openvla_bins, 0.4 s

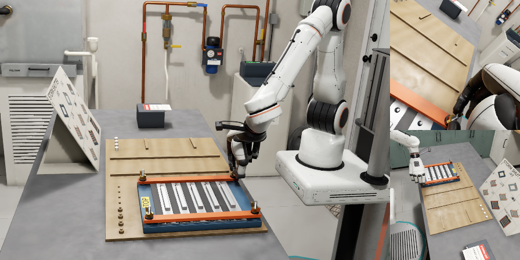R 124 138 1393, -6 94 34, -15 -35 93, 3, tips 23 49 154, 26 83 155, 9 62 103, -14 57 92, -30 56 82. Base. Camera 645, 5 -94 -34

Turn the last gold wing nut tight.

128 128 127 122 209 157 0 128 127 128 128 129 129 128 128 123 128 128 124 128 129 125 128 128 128
